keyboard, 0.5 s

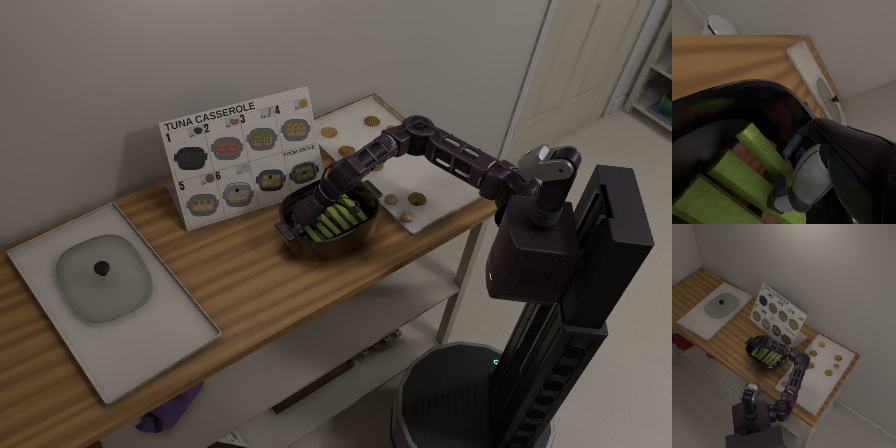R 5 1352 1193, -9 97 24, -82 6 -57, 15, tips 12 19 90, 15 55 93, 6 37 55, -9 35 48, -19 34 44. Base. Camera 1398, 5 74 67, 100 -6 0

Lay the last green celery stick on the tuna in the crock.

> r22 s1 z2 thumb 0 -1 -1
